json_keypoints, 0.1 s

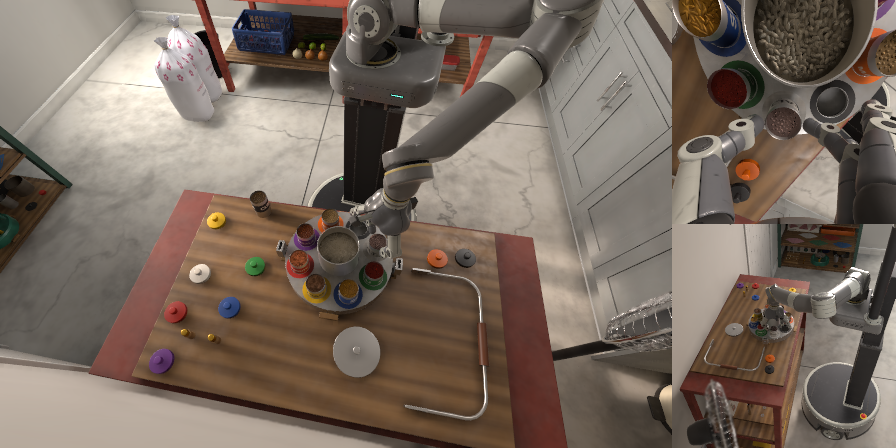R 489 137 113, 7 -8 -99, -80 -60 0, 50, tips 0 -38 175, 30 103 173, 0 35 178, -30 95 176. Base. Camera 872 148 834, -48 -16 -87, -29 96 -2
{"arm": {"points": [480.8, 146.8, 232.3, 516.5, 158.2, 113.1, 460.9, 116.1, 112.9], "thumb": [0.0, -38.0, 175.3], "index": [30.3, 103.1, 173.2], "middle": [0.0, 35.1, 177.9], "ring": [-30.3, 95.0, 176.4]}, "base": [0.0, 0.0, 0.000]}

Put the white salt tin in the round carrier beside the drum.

{"arm": {"points": [478.5, 139.0, 255.8, 520.3, 153.9, 136.5, 452.6, 102.8, 136.5], "thumb": [0.0, -46.3, 175.3], "index": [30.3, 114.6, 165.7], "middle": [0.0, 44.5, 177.8], "ring": [-30.3, 109.6, 168.4]}, "base": [0.2, 0.0, 0.000]}
